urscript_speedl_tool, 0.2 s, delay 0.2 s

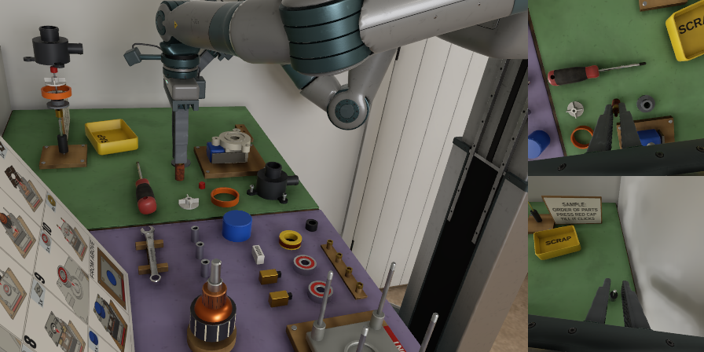R -172 385 1178, -64 77 -3, -5 0 100, 22. L -128 427 836, 0 100 0, -30 0 95, 13. Base. Camera 484, 5 48 88, 100 -10 0

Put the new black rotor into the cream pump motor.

speedl(in_tool([-0.022, 0.002, 0.030, 0.00, 0.00, 0.00]), a=5) # right
rq_move(212) # right
speedl(in_tool([0.000, 0.000, 0.000, 0.00, 0.00, 0.00]), a=5) # left
rq_move(255) # left
set_base([0.000, 0.000, 0.00])
